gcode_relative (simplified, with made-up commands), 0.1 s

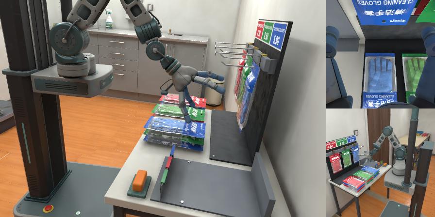R 619 -148 196, 78 -7 -62, 50 66 56, 160, tips 0 -112 145, 111 0 145, 0 112 146, -112 0 146. Base. Camera 525 -979 489, -8 92 -38, 99 11 7

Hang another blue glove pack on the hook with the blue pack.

G91 G1 X-11.5 Y2.1 Z-3.8 A0.3 B4.1 C0.1 S160.4
